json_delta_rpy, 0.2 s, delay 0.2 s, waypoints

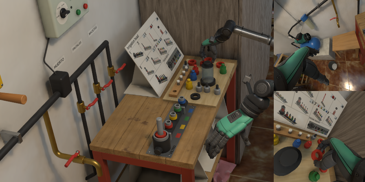R 377 -633 853, 3 -1 -100, 70 -71 2, 35, tips 15 21 124, 24 71 126, 6 70 125, -10 40 59, -21 40 54. L 428 305 1075, -1 0 -100, -99 -17 0, 96, tips 15 12 123, 21 -106 124, 4 -106 125, -13 -107 122, -28 -104 102. Base. Camera 594 1346 1970, 7 -84 -54, -99 -1 -11

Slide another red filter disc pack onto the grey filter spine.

{"right": {"position": {"x": 29.1, "y": 65.1, "z": 72.5}, "rotation": {"roll": 0.1, "pitch": 0.4, "yaw": 9.3}, "grip": 0.21, "thumb": {"thumb_x": 1.0, "thumb_y": 13.8, "thumb_z": -2.5}, "index": {"index_x": -1.1, "index_y": -7.5, "index_z": -1.4}, "middle": {"middle_x": 0.4, "middle_y": -7.0, "middle_z": -1.9}, "ring": {"ring_x": -1.0, "ring_y": 1.7, "ring_z": -3.6}, "little": {"little_x": -0.2, "little_y": 1.7, "little_z": -3.1}}, "left": {"position": {"x": -0.1, "y": 0.2, "z": 0.2}}, "base": {"forward": -0.1, "left": -0.1, "turn_left": 0.0}}
